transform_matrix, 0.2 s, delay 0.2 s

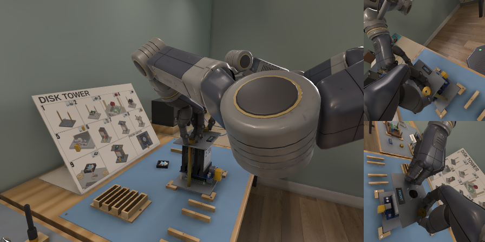R 544 -62 161, -1 0 -100, 71 70 0, 16, tips 15 31 124, 23 61 125, 7 61 125, -10 43 56, -22 42 51. L 545 53 160, -1 0 -100, 31 95 -1, 15, tips 17 -30 124, 25 -61 126, 7 -60 125, -10 -42 56, -22 -42 51. Base. Camera 339 552 362, 41 -87 -27, -90 -43 2
right matrix: -0.700 0.714 -0.005 0.544 0.714 0.700 0.002 -0.062 0.005 -0.003 -1.000 0.161; gripper: 0.016; thumb: 0.015 0.031 0.124; index: 0.023 0.061 0.125; middle: 0.007 0.061 0.125; ring: -0.010 0.043 0.056; little: -0.022 0.042 0.051
left matrix: -0.950 0.313 -0.006 0.545 0.313 0.950 -0.005 0.053 0.004 -0.006 -1.000 0.160; gripper: 0.015; thumb: 0.017 -0.030 0.124; index: 0.025 -0.061 0.126; middle: 0.007 -0.060 0.125; ring: -0.010 -0.042 0.056; little: -0.022 -0.042 0.051
base: 0.000 0.000 0.000

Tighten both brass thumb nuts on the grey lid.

right matrix: -0.698 0.716 -0.005 0.544 0.716 0.698 0.001 -0.062 0.004 -0.003 -1.000 0.161; gripper: 0.001; thumb: 0.020 0.067 0.107; index: 0.021 0.044 0.118; middle: 0.005 0.045 0.117; little: -0.021 0.042 0.051
left matrix: -0.894 0.447 -0.001 0.545 0.447 0.894 -0.002 0.054 0.000 -0.002 -1.000 0.160; gripper: 0.000; thumb: 0.017 -0.066 0.107; index: 0.020 -0.041 0.118; middle: 0.006 -0.046 0.117; ring: -0.011 -0.043 0.056; little: -0.021 -0.041 0.051
